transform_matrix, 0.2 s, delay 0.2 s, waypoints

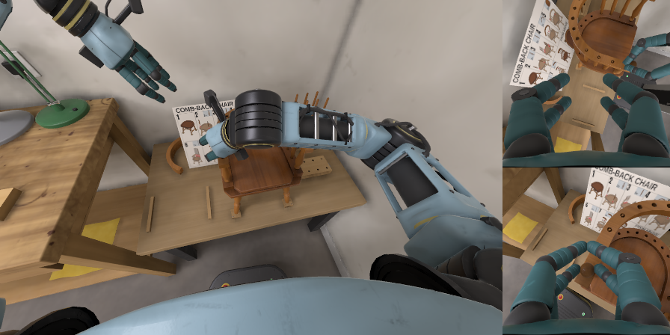R 437 38 401, 57 38 -73, 55 -84 0, 0, tips 19 -5 130, 19 8 131, -19 19 131, -19 -16 131. L 525 141 514, 17 -45 -88, -93 -37 0, 42, tips 18 29 131, 19 -29 131, -19 -29 131, -19 29 131. Base. Head -8 54. Camera 126 -9 716, 58 -8 -81, -14 -99 0
right matrix: 0.610 0.547 0.573 0.437 0.398 -0.837 0.375 0.038 0.685 -0.001 -0.729 0.401; gripper: 0.000; thumb: 0.019 -0.005 0.130; index: 0.019 0.008 0.131; middle: -0.019 0.019 0.131; ring: -0.019 -0.016 0.131
left matrix: 0.323 -0.930 0.174 0.525 -0.816 -0.366 -0.447 0.141 0.480 0.002 -0.878 0.514; gripper: 0.042; thumb: 0.018 0.029 0.131; index: 0.019 -0.029 0.131; middle: -0.019 -0.029 0.131; ring: -0.019 0.029 0.131
base: 0.000 0.000 0.000
head: -0.139 0.948

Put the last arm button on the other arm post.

right matrix: 0.611 0.547 0.573 0.439 0.398 -0.837 0.375 0.035 0.685 -0.001 -0.729 0.392; thumb: 0.019 -0.003 0.130; index: 0.019 0.004 0.129; middle: -0.019 0.014 0.129; ring: -0.019 -0.011 0.129
left matrix: 0.324 -0.931 0.170 0.525 -0.823 -0.365 -0.436 0.141 0.467 0.001 -0.884 0.514; thumb: 0.018 0.030 0.131; index: 0.019 -0.030 0.131; middle: -0.019 -0.030 0.131; ring: -0.019 0.030 0.130
head: -0.131 0.950
